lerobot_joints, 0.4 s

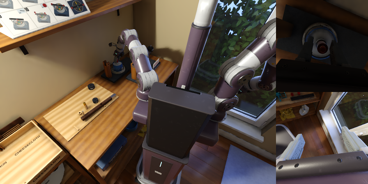R joints 58 -4 21 139 65 49 -2, 298 -279 251, 56 38 -73, 80 -46 38, 94. L joints 42 57 9 58 -23 43 -120, 468 629 140, 2 37 -93, 100 -6 0, 42. Torso joints 726. Base. Camera -496 14 848, 65 27 -71, 37 -93 -2
{"right_j1.pos": 57.7, "right_j2.pos": -4.1, "right_j3.pos": 21.3, "right_j4.pos": 139.2, "right_j5.pos": 65.3, "right_j6.pos": 48.6, "right_j7.pos": -1.8, "right_grip.pos": 100, "left_j1.pos": 41.5, "left_j2.pos": 56.9, "left_j3.pos": 9.0, "left_j4.pos": 57.8, "left_j5.pos": -23.0, "left_j6.pos": 42.7, "left_j7.pos": -120.0, "left_grip.pos": 45, "t1.pos": 726.3, "forward.pos": 0.0, "left.pos": 0.0, "turn_left.pos": 0.0}

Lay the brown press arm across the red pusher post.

{"right_j1.pos": 57.8, "right_j2.pos": -4.1, "right_j3.pos": 21.3, "right_j4.pos": 139.2, "right_j5.pos": 65.3, "right_j6.pos": 48.6, "right_j7.pos": -1.8, "right_grip.pos": 100, "left_j1.pos": 41.3, "left_j2.pos": 54.7, "left_j3.pos": 8.7, "left_j4.pos": 59.0, "left_j5.pos": -22.5, "left_j6.pos": 44.0, "left_j7.pos": -120.2, "left_grip.pos": 45, "t1.pos": 726.4, "forward.pos": 0.1, "left.pos": 0.2, "turn_left.pos": 0.0}
